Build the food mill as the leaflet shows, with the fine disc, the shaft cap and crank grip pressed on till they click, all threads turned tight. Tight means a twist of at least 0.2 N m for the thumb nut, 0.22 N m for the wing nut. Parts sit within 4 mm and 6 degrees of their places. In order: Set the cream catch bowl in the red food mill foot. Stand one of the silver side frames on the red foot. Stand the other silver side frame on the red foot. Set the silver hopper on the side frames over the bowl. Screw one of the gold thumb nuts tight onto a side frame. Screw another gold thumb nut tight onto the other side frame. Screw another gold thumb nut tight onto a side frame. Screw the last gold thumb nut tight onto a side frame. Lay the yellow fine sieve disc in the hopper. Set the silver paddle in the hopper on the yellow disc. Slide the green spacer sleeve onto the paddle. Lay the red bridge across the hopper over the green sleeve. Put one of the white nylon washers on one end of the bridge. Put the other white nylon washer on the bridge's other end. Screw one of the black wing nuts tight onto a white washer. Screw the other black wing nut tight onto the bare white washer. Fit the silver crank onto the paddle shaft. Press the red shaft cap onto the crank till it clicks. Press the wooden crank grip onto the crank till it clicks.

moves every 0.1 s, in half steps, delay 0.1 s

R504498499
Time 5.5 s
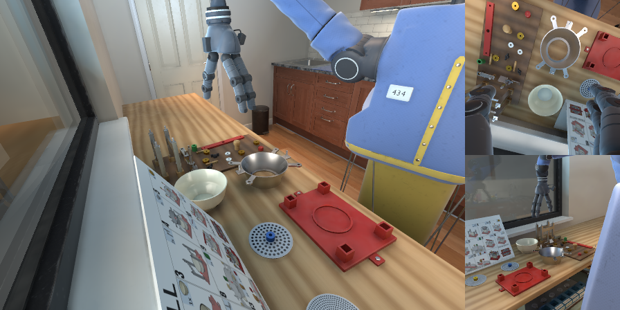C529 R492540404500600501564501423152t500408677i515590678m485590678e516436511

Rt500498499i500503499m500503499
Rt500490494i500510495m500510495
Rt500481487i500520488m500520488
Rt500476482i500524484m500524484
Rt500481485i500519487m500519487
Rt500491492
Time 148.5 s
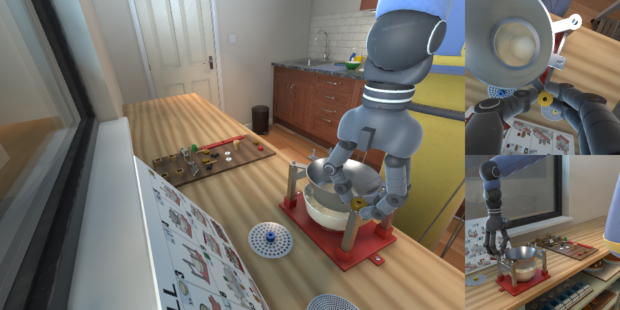C529 R552571329500600500565500424012t500483676i515512676m485522678e511444419

Rt500523488m500474489
R501496498t500511496i500495499m500487496
R501496494500500502500t500499500i500501500m500500501
Rt500498500i500501500m500501500
R501496496500498502500t500498500i500503500m500502500
R501496496500478502500t500497500i500504500m500504500
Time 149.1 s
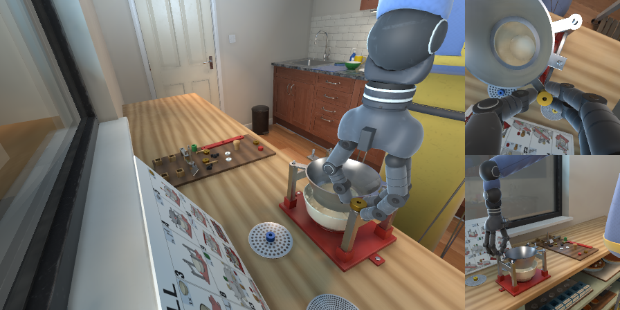C529 R552571329500600500565500424016t500480676i515514677m485523679e511444419

R501496496500446500500t500494500i500509500m500505499
R501496496500422500500t500494500i500511501m500503499e506474492
R500498498500414500500i500511501m500499499
R501498498500414500500i500505501m500498500
R503498497500414500500i500501500e511468487
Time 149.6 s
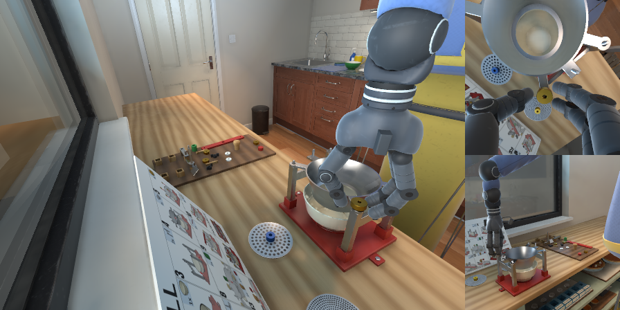C529 R551570328500600500596500471031t500473676i515527677m485527678e513439417

R504498499500436500500i500499500
Ri500500501
Rt500504500i500492500m500495500
Ri500490500
Rt500504500i500495500m500495500
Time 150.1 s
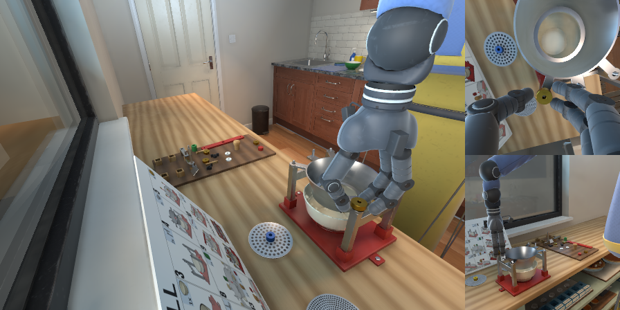C529 R551570328500600499600500506026t500475676i515523678m485523678e514434415

Rt500504500i500501500m500495500
Rt500504501m500499500
Rt500501501i500499500
Rt500509496i500490497m500491497
R504500499500504500500t500518491i500482494m500483494
R504500499500508502500t500525487i500478491m500478491
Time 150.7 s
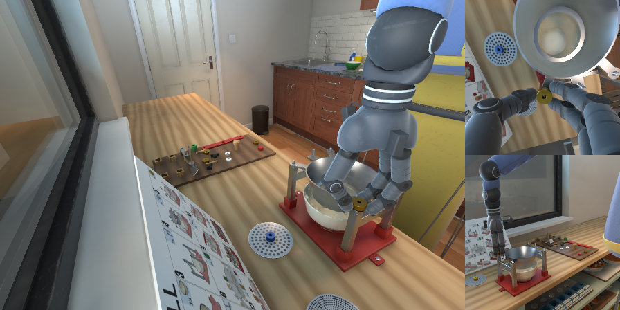C529 R551570328500600499600500506017t500480676i515520677m485519678e514434415

R502498500500518502500i500480492
R502498501500534502500t500525488i500479492
R502498501498542500500i500480493
R504498501499544502500t500522490i500484495m500483494
R502498500500542502500t500518492i500490497m500485495
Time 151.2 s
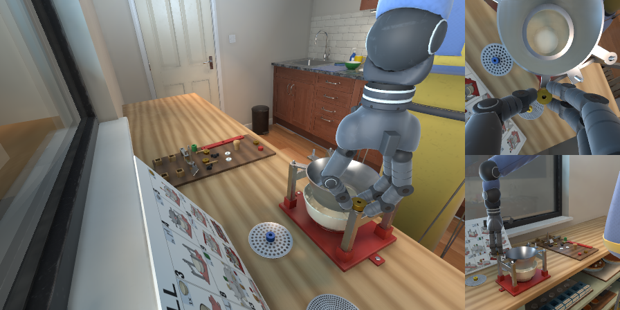C529 R551571328500600499598500480013t500481675i515515676m485518677e513437416

R503498497500538502500t500521491i500488496m500481493e498512500
R503498497500530500500t500523489i500487495m500478491
R504498499500500500500t500525488i500486494m500476490
hold
Ri500488495
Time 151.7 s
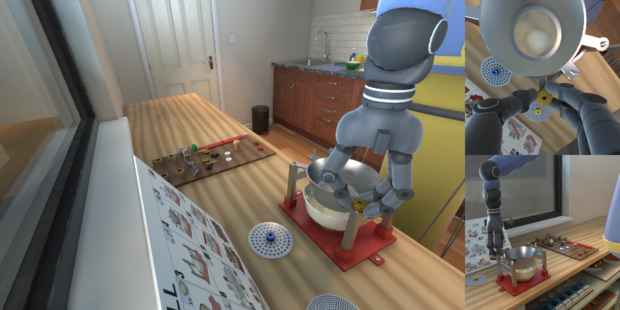C529 R551570329500600500593500463013t500481675i515514677m485520678e512439417

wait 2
R501498498500502502500
R501498498500512502500
R504498499500524500500
R502498500500530500500
R502496500500530500500
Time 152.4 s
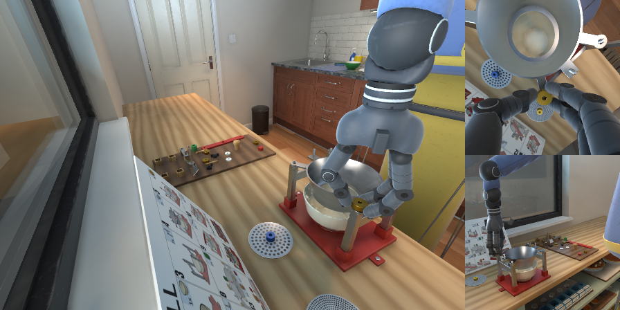C529 R552570329500600500589500454012t500482675i515513676m485520678e512440417

R501496498500530502500
R501498498500530502500i500491496m500473489
R503496497500532500500
R503496497500530500500
hold
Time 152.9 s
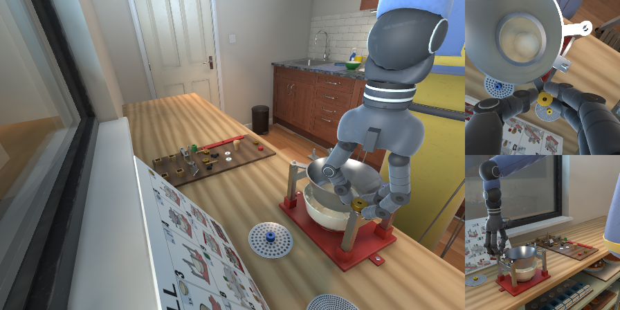C529 R552570329500600500574500433011t500483675i515511676m485521679e511443419

R501496498500508502500
hold
Rt500523489i500493497m500472488
Rt500518492i500495498m500478491
Rt500506498i500498500m500492498
R501494496t500499500i500501500m500501500
Rt500498500i500502500m500502500
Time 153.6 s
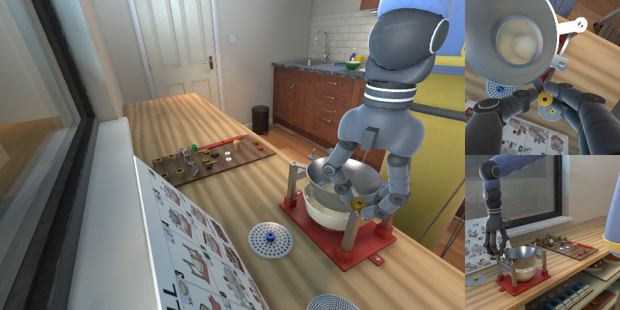C529 R552570329500600500571500429012t500482675i515511676m485523679e511444419

R501490496t500497500i500504500m500503500
R501472498t500497500i500504500m500504500e500480502
R500452502500500500500t500497500i500508500m500502500e501460506
R496440519t500492500i500514500m500504499e500430516
R492442543502496500500i500512501e492422537
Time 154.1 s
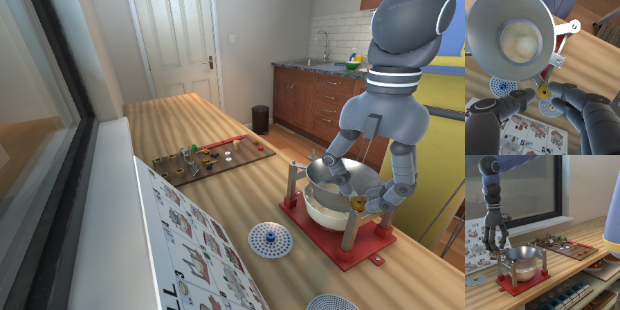C529 R551564329499600500570500429024t500476676i515519677m485527679e511440419

R484450578502486500500i500507501e477442567
R476470608502476500500t500498501e465468595
R470482624500462500500t500499501e463472612
R470494624500450500500e464486616
R471502622502442500500e464508617
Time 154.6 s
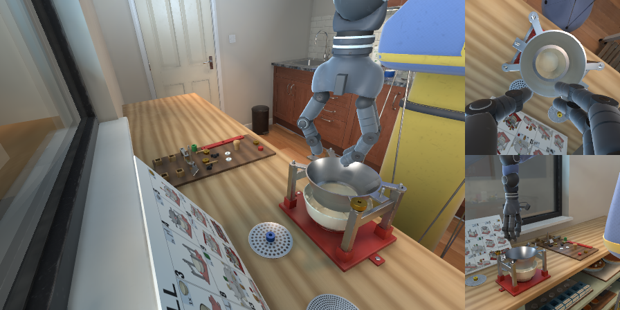C529 R545555354499600499584500445037t500470677i515529678m485529678e505425438

R474506617502440500500e472508614
R473510620502438500500e480500614
R473512621502438500500e484496621
R472518624502438500500e487502626
R472522626502436500500
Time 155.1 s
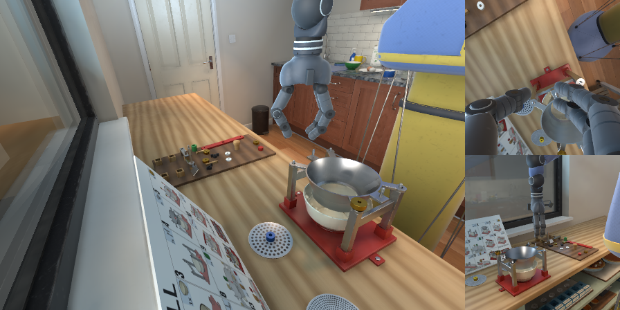C529 R538558385500600499600500498037t500470677i515529678m485529678e499424469

R471522622502436501500
R471526622502436501500e503514625
R472528618502438500500e509516625
R473532620502438500500e515522632
R475536619500436500500e522528637
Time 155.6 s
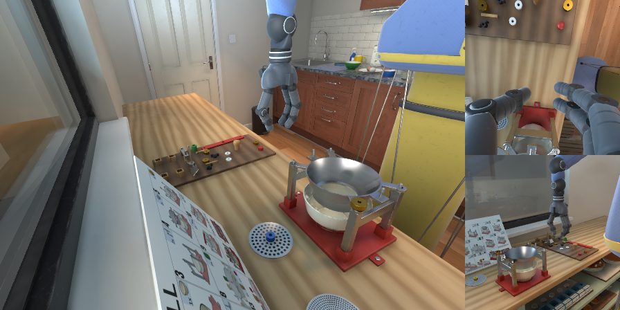C529 R530566418500600499585500552037t500470677i515529678m485529678e499427502

R473540620500436502500e528532635
R474544615500438502500e533534624
R475550613502438501500e537536621
R474556609502446500500e541544612
R477564604500456500500e543544605
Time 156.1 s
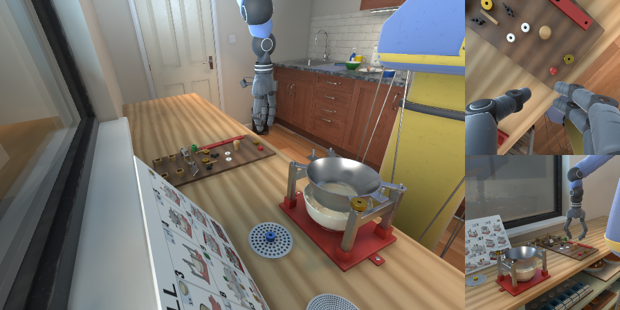C529 R523578448500600499545501590037t500470677i515529678m485529678e506435535

R480572589500470502500
R486576571500482502500
R491566541e517546537
R496550519e512550526
R499524504
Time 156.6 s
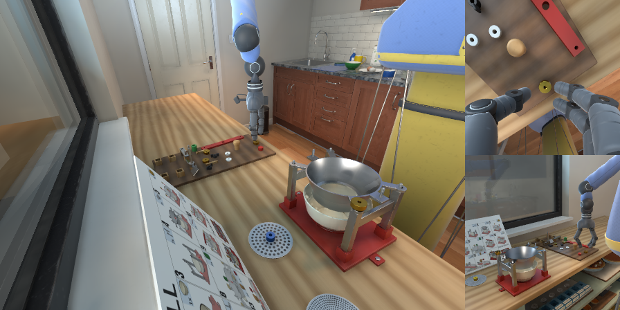C529 R518597467501600500527500596037t500470677i515529678m485529678e513446553

R504506501
R504496499
hold
hold
hold
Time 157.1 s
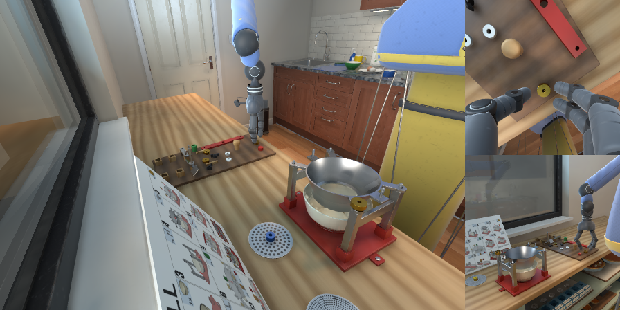C529 R518599468500600500527500596037t500470677i515529678m485529678e514450555

hold
R503496497
hold
hold
hold
R506510501e504520509
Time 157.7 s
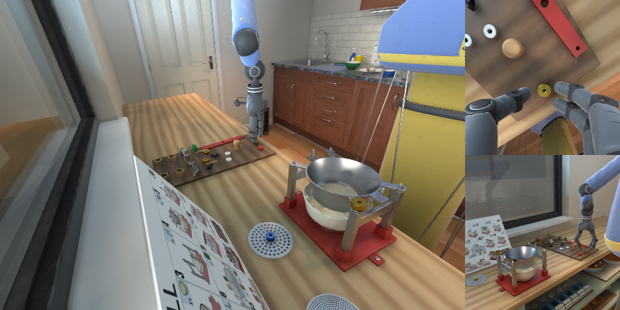C529 R518599467500600500527500596037t500470677i515529678m485529678e514450554

R508522500e507536513
R506526501e505536513
R504522499t500505500i500497500m500496500e504528509
R504514499t500512500i500489500m500488500e507526513
Ri500489500m500488500e510520514
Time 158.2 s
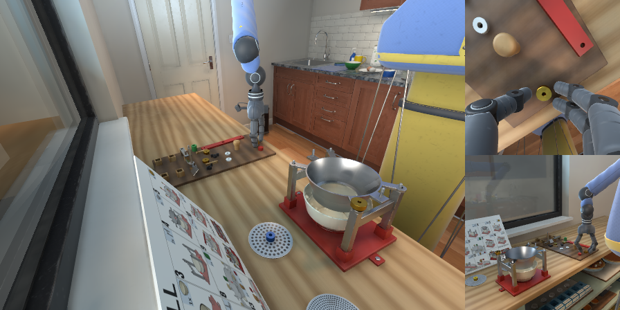C529 R519605467500600500527500596032t500472677i515527678m485527678e514456555

Rt500503499i500498500m500498499
R504498499t500506497i500496498m500496498
Rt500511495i500493497m500493497
Rt500509497m500493498
Rt500506499i500494499m500495499
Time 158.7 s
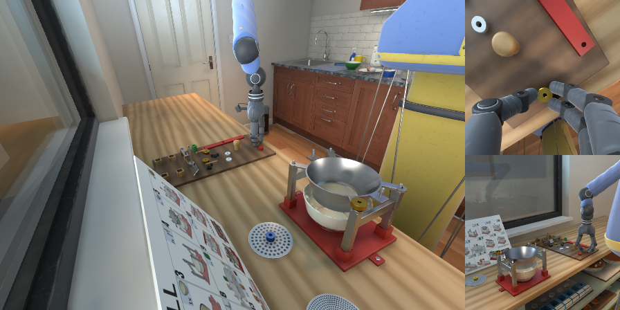C529 R519605468500600500527500596016t500481675i515521677m485519677e515459556

hold
Rt500506498
Rt500508497i500493498m500495498
R503494497m500494498
R505480495e507504513
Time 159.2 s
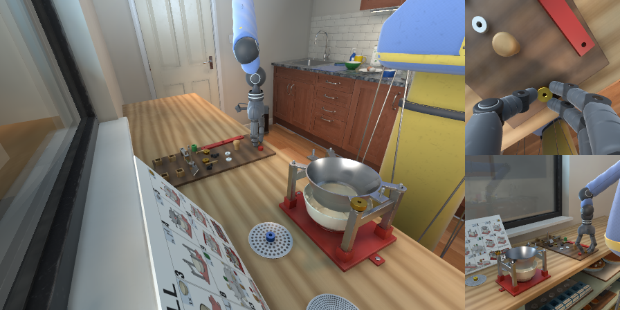C529 R519605468500600500527500596016t500481676i515520678m485519677e515459556

R507462488500498500500t500508497e511508520
R521448468500490500500t500509497i500492497e499502496
R532440445500478500500m500493498e480486468
R545438421500454500500t500510496i500491497e462476437
R549438410500430500500
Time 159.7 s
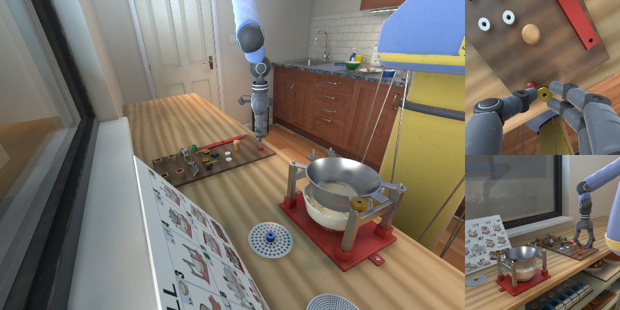C529 R523594459500600499516501599015t500481676i515520678m485518677e514458555

R552442409502418500500
R552444409502416500500
R553448411502414500500e459474399
R553450411500414500500e467470395
R554450409500414498500e470466390
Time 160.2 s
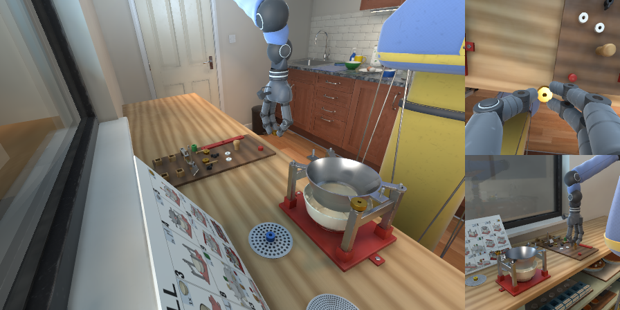C529 R536579436500600500445500583015t500481676i515520678m485518677e502452529

R553456411500416500500e476468389
R549450412500420500500e481452387
R548460419500424500500e489456392
R550460414500424498500e495462392
R552460407500422498500
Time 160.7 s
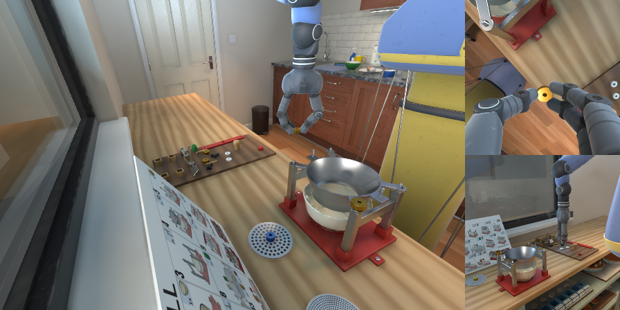C529 R548569413500600500403500525015t500481676i515520678m485518677e496440497

R554464407500434500500
R553470411500456500500
R543482428500478500500
R528498452500492500500e506500447
R517504475
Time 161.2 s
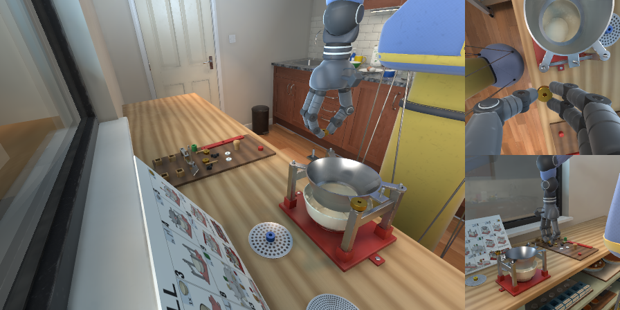C529 R560562391500600501402500482015t500481676i515520678m485518677e497434467

hold
hold
R504498491500490498500
R506498482500476498500
R506500474500466500500
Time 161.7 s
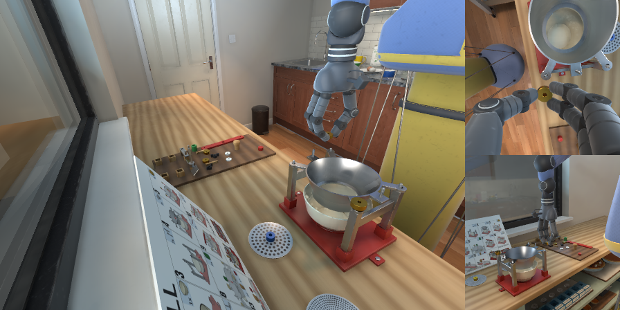C529 R561563388501600500403501477015t500481676i515520678m485518677e498435462

R506504472498464500500t500509497m500492497
R505510478498472500500
R505514488500484500500
R505510497
hold
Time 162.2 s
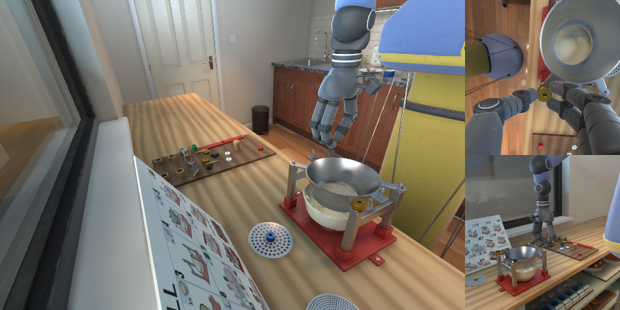C529 R561566383501600500411501455015t500481676i515520678m485518677e498436457

hold
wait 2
R504500499
R504504499499500502500
R502504500
R502504500
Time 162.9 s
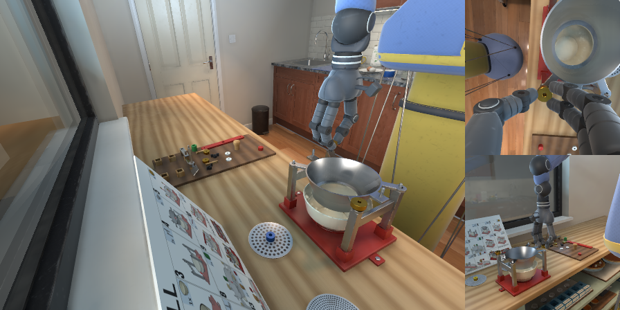C529 R562567383500600500411500455015t500481676i515520678m485518677e498437457

R504504499
R504504499
R504502499
R502504500
R504504499
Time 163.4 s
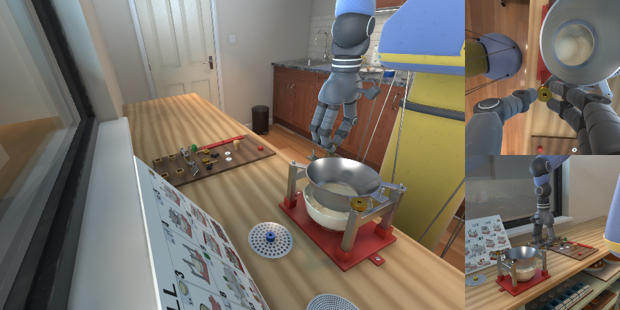C529 R561568383500600499411500455015t500481676i515520678m485518677e498438456

R504504499
R504502499e499498504
R504498499e499502504
Re498508509
hold
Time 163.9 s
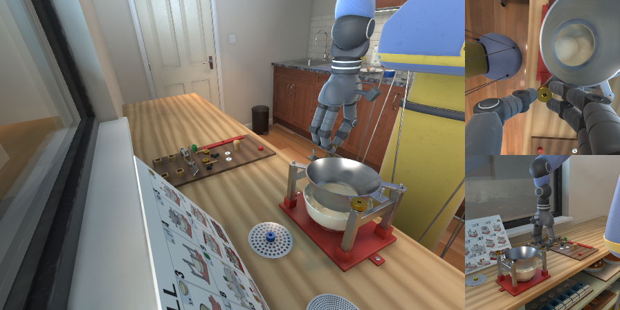C529 R561569383500600499411500455015t500481676i515520677m485518677e498438456

hold
hold
hold
R504498499500540500500
R503498497500580500500
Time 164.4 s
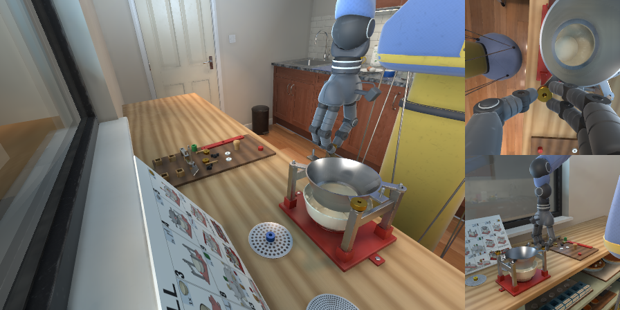C529 R561569383500600499410500457015t500481676i515519677m485517677e498439456

R503498495500600500500e497518507
R503498495500602500500
R501498496500602500500
R501498496500600500500e497512507
R501498496500602500500
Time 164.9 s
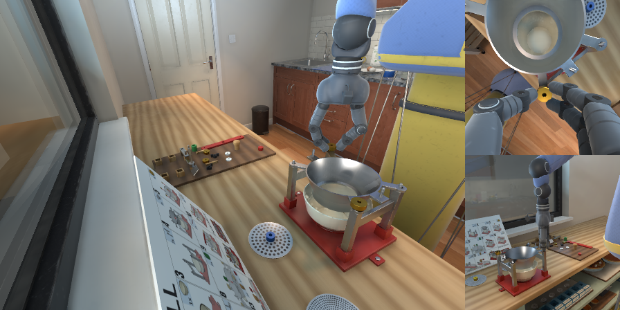C529 R561569382500600500410500543015t500481676i515519677m485517677e498443457

R499498496500602500500
R499498496500602500500
R497498497500602502500e498516509
R497498497500602502500
R497496497500602500500e498510511
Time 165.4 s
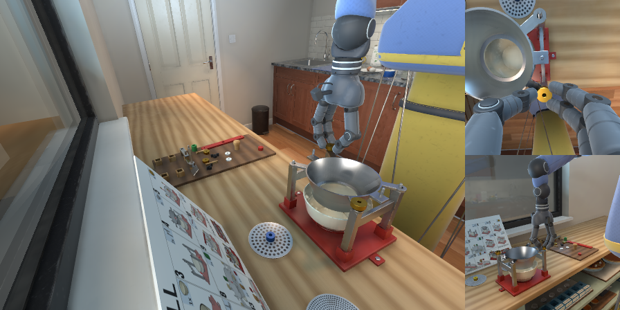C529 R561569382500600500479500598015t500481676i515519677m485517677e497447458

R496496499500602500500
R496498499500602500500
R498498500500602500500
R498496500500602502500
R499498502500602502500
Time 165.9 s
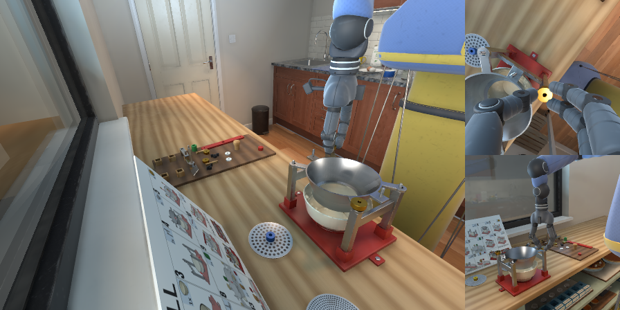C529 R560569382501600500565500576015t500481676i515520677m485518677e497451460

R499498502500600500500
R499496504500598500500
R501496504500598502500
R501498504500600502500
R503498503500600500500
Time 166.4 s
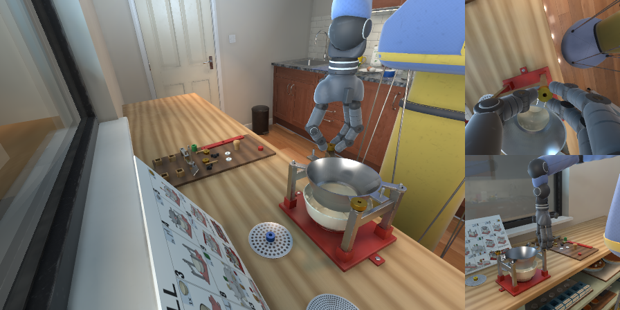C529 R559569383500600500600500496015t500481676i515520678m485518677e497456462

R503496505500600500500
R503496505500602500500e499448494
R505498503500598500500
R507496503500596500500
R507498503502594500500
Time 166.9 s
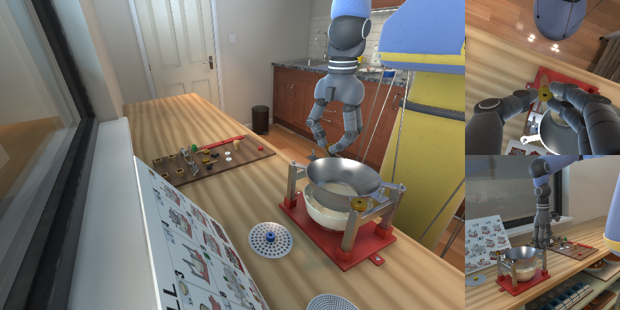C529 R560569384500600500560500420015t500482676i515520678m485518677e497452462

R505496503502594500500
R506496501500594500500
R508496500500596500500
R508496498500598500500
R506498499500592500500t500507497i500492497m500494498
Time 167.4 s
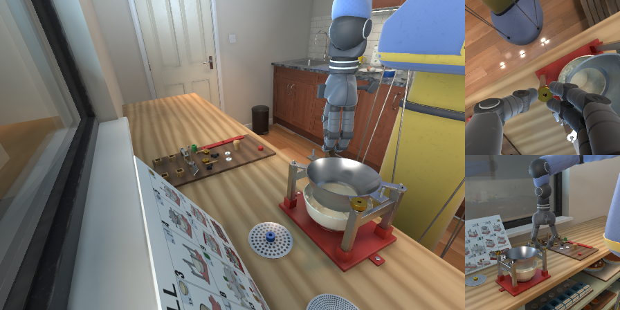C529 R561569384501600500478500402015t500481676i515520678m485518677e497457463

R505496497500560500500t500503499i500497499m500498499
R503496497500518502500t500499500i500501500m500501500
R501498498500470502500t500498500i500502500m500502500e505384468
R500498500500434500500t500497500i500503500m500503500
R500496500500410500500t500496500i500504500m500504500e505414486
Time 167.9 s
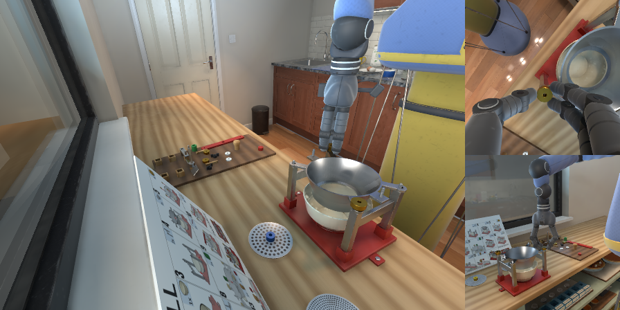C529 R561569383500600500457500410019t500479677i515522678m485520677e497454461

R500498502500402500500m500502500
R498496500500400500500t500497500i500502500m500502500
R498496500500400500500m500502501e499486506
R500500500502400500500t500498500
R501498498502402500500m500502501e501484498
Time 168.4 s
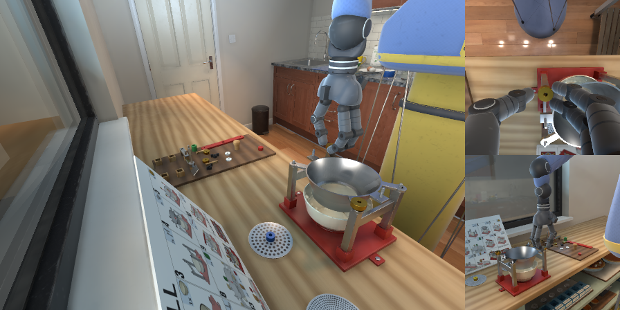C529 R560569384500600500543500410027t500474677i515525678m485523678e498441458

R503498495500400500500
R503496495500400500500e501484498
R501498498500400500500
R501498498500402500500
R501500498500404500500e499506504
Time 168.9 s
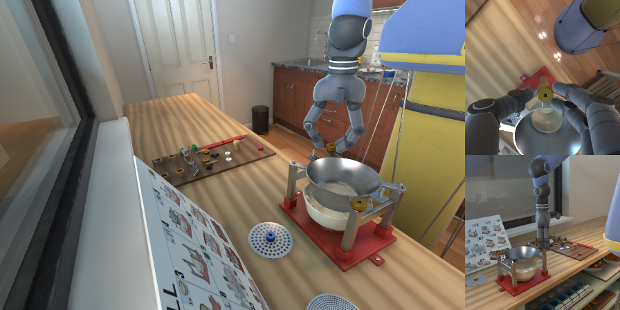C529 R560569383500600500597500477029t500473677i515525678m485525678e499437456

R503496497500402500500
R503496497500402500500
R505496497500402500500
R505498497500402500500e503486495
R505498497500400500500
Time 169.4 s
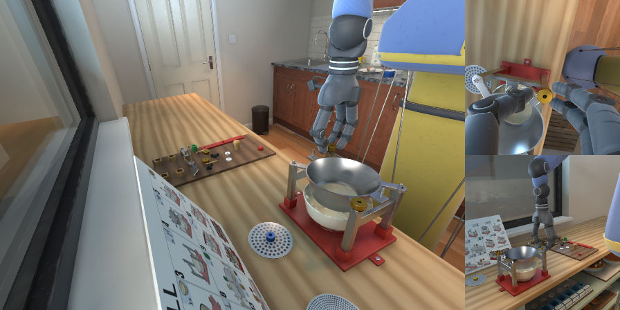C529 R560569382500600501580499560029t500473677i515525678m485525678e499436455

R506498499500400500500e503484497
R506498499500400500500
R506498499500402500500e503484495
R506498499500402500500
R504498501500402500500e502484500
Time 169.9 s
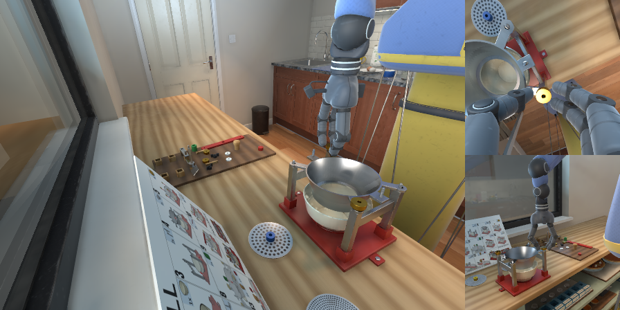C529 R560569382500600501503499600029t500473677i515525678m485525678e500431452

R504498501500400500500
R504496501500400500500e502482501
R506498501500400500500
R506498501500400500500e502484500
R505498503500400500500
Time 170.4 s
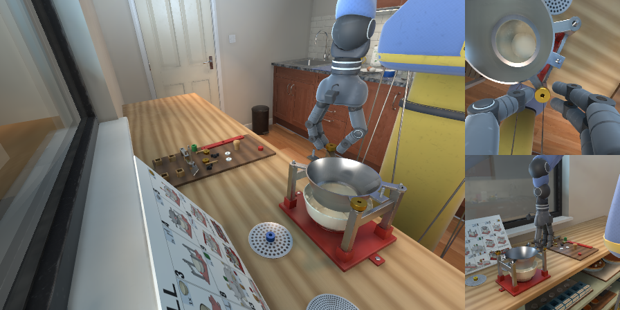C529 R561569382500600500423500564029t500473677i515525678m485525678e502427450

R503498503500400500500e502482501
R505498503500402500500
R504496501500402500500
R503498503502404500500t500504500i500497500m500496500e502486501
R502498501500430500500t500505500i500496500m500495500
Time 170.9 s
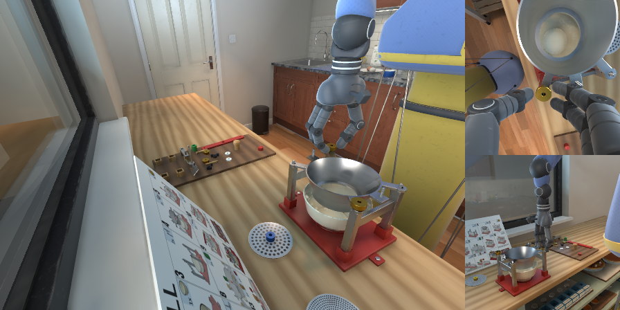C529 R561569383500600500402500480029t500474677i515525678m485525678e503422448

R502496500500460500500t500505500i500496500m500495500
R502498501500484500500t500505500i500496500m500495500
Rt500501500i500496500
Rt500501500i500500501m500499500
Rt500505498i500497499m500498499
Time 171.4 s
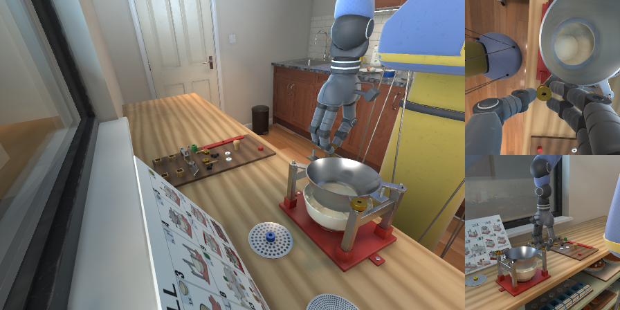C529 R561569383500600499411500455018t500479677i515521678m485517678e504420448

R504498499t500510496i500494497m500495497
Rt500512495i500491496m500492497
Rm500494498
Rt500507497i500494498m500497499
Rt500507498
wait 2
R503498497500540500500
R505498497500580500500e494514510
R505498497500600500500t500508497
R503496495500602500500t500510497i500492498m500495499
